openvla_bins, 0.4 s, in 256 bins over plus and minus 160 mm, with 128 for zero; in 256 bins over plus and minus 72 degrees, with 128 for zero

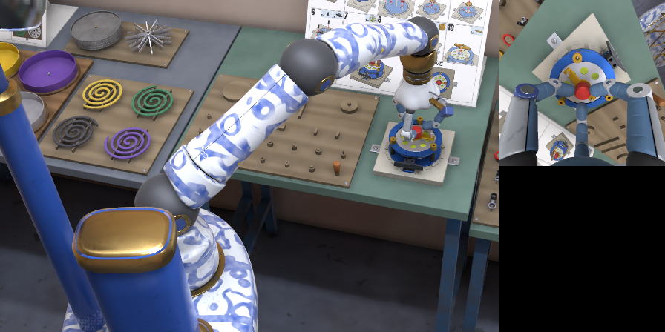R 357 -77 1777, 12 69 71, -99 11 5, 27, tips 0 -21 133, 19 11 133, -19 11 133. Base. Camera 1317, -10 -69 -71

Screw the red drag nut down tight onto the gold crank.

128 128 128 127 121 121 26 128 131 128 125 126 128 131 126 128 128 128 128
